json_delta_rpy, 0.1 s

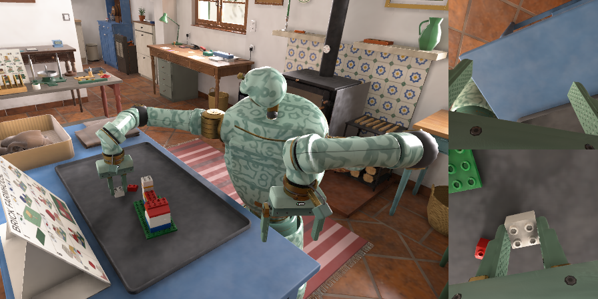R 500 -423 43, 1 0 -100, 84 -54 1, 30. L 568 196 182, 1 0 -100, 53 -85 1, 110. Base. Camera 1105 281 664, -80 -39 -46, -46 89 4

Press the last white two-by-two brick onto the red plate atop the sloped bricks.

{"right": {"position": {"x": 3.3, "y": 12.4, "z": 25.3}, "rotation": {"roll": 0.0, "pitch": 0.0, "yaw": -0.5}, "grip": 0.19}}
